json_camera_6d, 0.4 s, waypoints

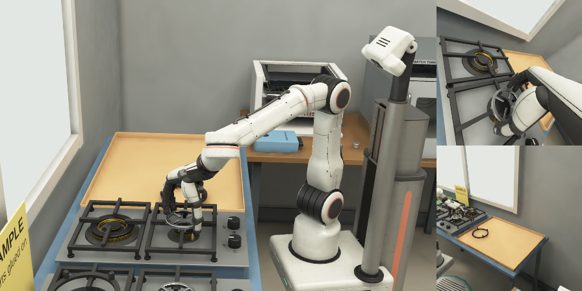R -99 200 1531, -3 92 38, -63 -32 71, 108, tips 22 1 177, 34 131 178, 9 131 178, -14 60 82, -31 57 76. Base. Camera 1676, 3 -93 -38
{"arm": {"position": [-0.099, 0.200, 1.531], "rotation": [-0.773, 0.219, -0.595, -0.633, -0.315, 0.707], "gripper": 0.108, "thumb": [0.022, 0.001, 0.177], "index": [0.034, 0.131, 0.178], "middle": [0.009, 0.131, 0.178], "ring": [-0.014, 0.060, 0.082], "little": [-0.031, 0.057, 0.076]}, "base": [0.000, 0.000, 0.000]}

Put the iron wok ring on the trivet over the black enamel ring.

{"arm": {"position": [-0.099, 0.193, 1.528], "rotation": [-0.770, 0.222, -0.598, -0.637, -0.311, 0.705], "gripper": 0.111, "thumb": [0.021, 0.000, 0.177], "index": [0.034, 0.131, 0.178], "middle": [0.009, 0.132, 0.178], "ring": [-0.014, 0.055, 0.091], "little": [-0.031, 0.056, 0.081]}, "base": [0.000, 0.000, 0.000]}
